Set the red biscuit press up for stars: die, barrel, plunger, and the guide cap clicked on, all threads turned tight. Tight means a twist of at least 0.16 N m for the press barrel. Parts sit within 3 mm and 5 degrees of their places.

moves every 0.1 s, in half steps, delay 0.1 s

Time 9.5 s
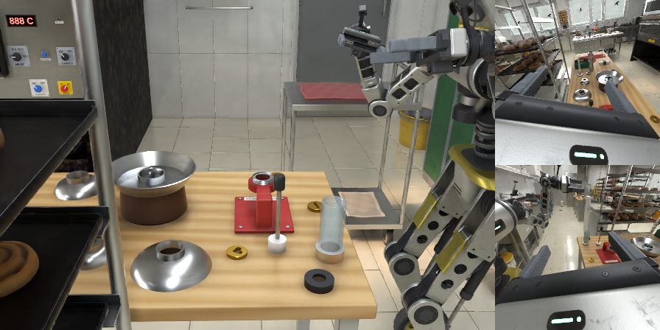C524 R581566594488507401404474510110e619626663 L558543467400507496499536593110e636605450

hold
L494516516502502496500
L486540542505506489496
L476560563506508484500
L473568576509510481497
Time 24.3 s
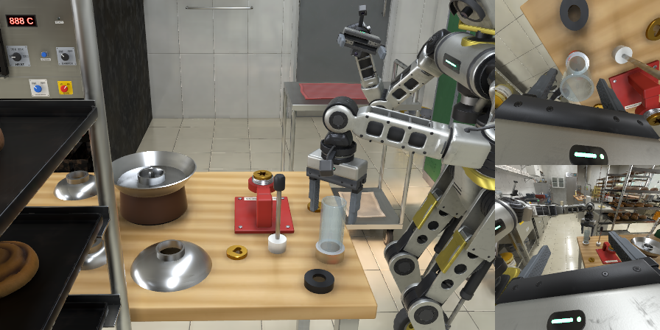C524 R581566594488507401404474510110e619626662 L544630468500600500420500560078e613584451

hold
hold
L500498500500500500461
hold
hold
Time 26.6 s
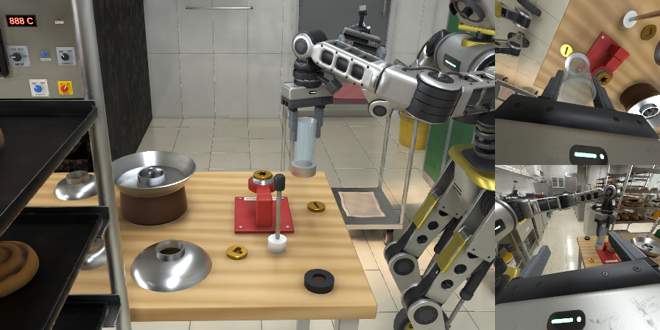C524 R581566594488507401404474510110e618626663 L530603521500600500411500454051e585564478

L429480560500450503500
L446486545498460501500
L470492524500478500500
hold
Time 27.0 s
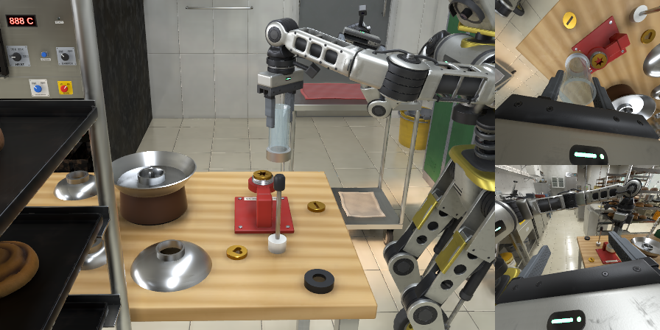C524 R581566594488507401404474510110e618626663 L518599532500600500428500431051e578561496

L499500498501500502500
hold
L498502497
L486506480
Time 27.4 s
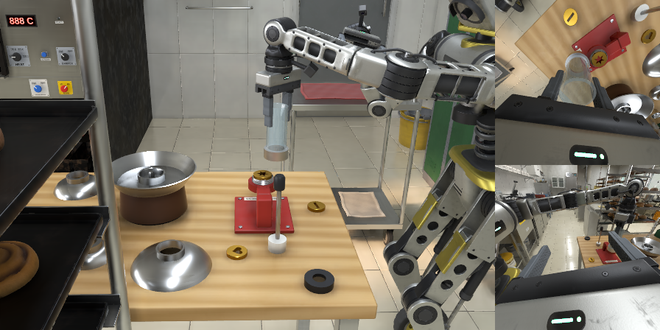C524 R581566594488507401404474510110e618626663 L518599531500600500428500431051e578561495

L474510460
L470512450
L470512450
L476510458
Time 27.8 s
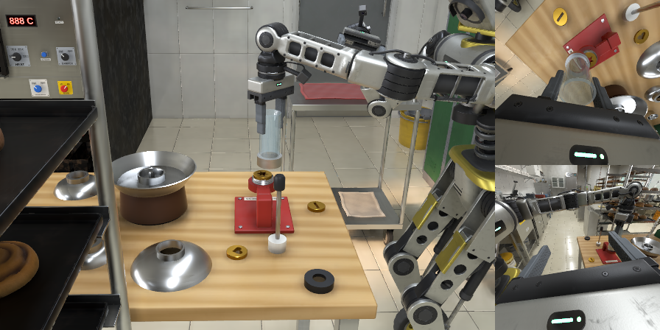C524 R581566594488507401404474510110e618626663 L512602522500600500428500431051e578562496

L481508469
L488514484
L497520495
L500522500
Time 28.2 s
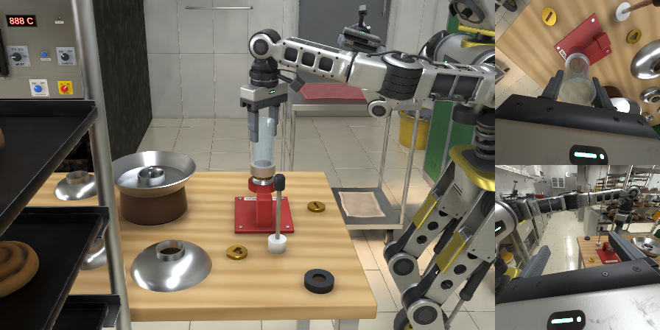C524 R581566594488507401404474510110e618626663 L509605518500600500427500431051e577563498

L500520500
L500512500
hold
hold
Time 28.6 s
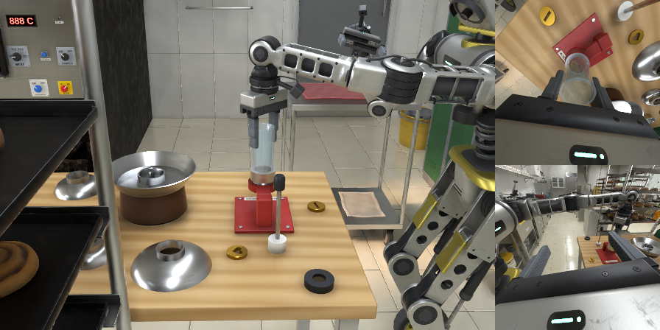C524 R582566594488507401404474510110e618626663 L509608517500600500428500431051e577564497

L500502500500550500500
L500502500500600500500
L500502500500620500500
L500502500500620500500
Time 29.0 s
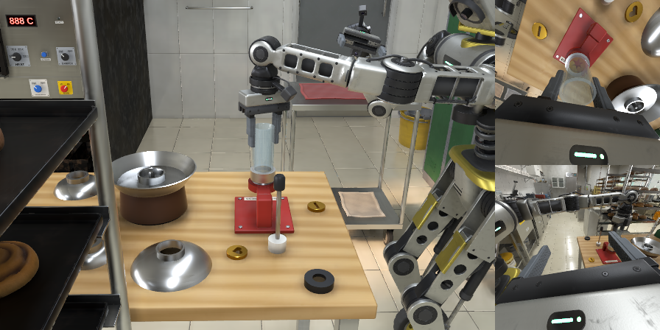C524 R581566594488507401404474510110e618626663 L509608518500600500402500481051e577564497

L500502500500622500500
L500502500500622500500
L500502500500622500500
L500502500498622501500
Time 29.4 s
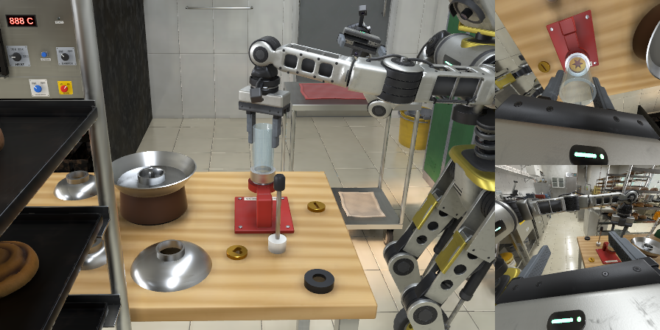C524 R581566594488507401404474510110e618626663 L509608518500600500424500565051e577564497

L500502500498622501500
L498502501500622500500
L498502501500622500500
L498502501500622500500
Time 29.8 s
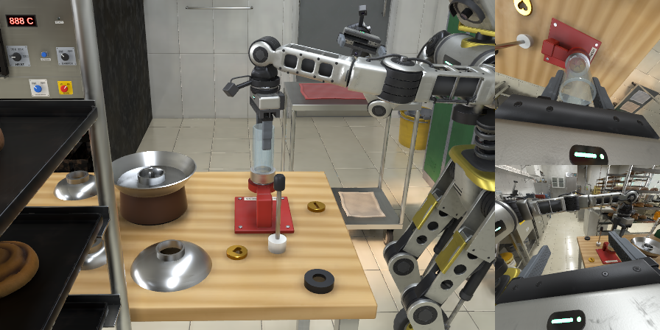C524 R582566594488507401404474510110e618626663 L509608517500600500503500600051e577564497

L498502501500622500500
L498502501500622500500
L498502501500622500500
L498502501500622500500
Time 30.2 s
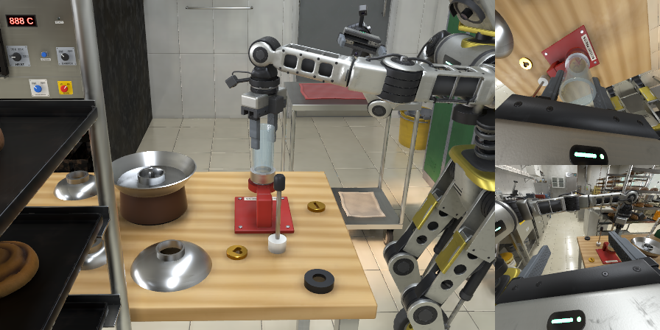C524 R582566594488507401404474510110e618626663 L509608517500600500580500560051e577564497

L498502501500622500500
L498502501500622500500
L498502501500622500500
L498502501500622500500
